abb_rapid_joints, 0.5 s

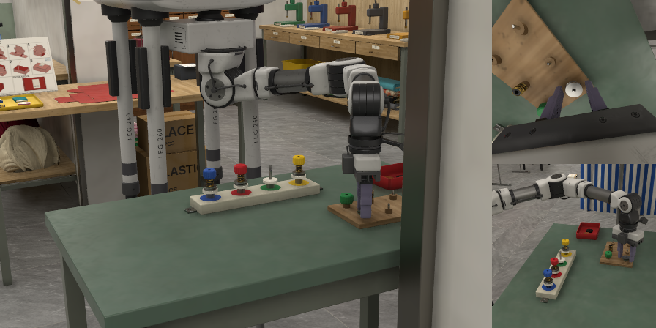R joints -38 97 92 75 83 90 -96, 853 1 32, 1 0 -100, 85 -52 0, 42. Torso joints 576. Base. Camera 1895 -846 500, -84 46 -27, 49 87 -3
MoveAbsJ [-37.8,97.1,91.5,75.3,83.1,90.2,-95.9], vmax, fine, tool0;
g_MoveTo 42.2;
Set_torso [575.7];
Set_base [0.0,0.0,0.0];

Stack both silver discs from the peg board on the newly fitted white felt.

MoveAbsJ [-37.7,97.4,90.7,75.1,83.0,91.0,-95.8], vmax, fine, tool0;
g_MoveTo 19.7;
Set_base [-0.1,-0.1,0.0];
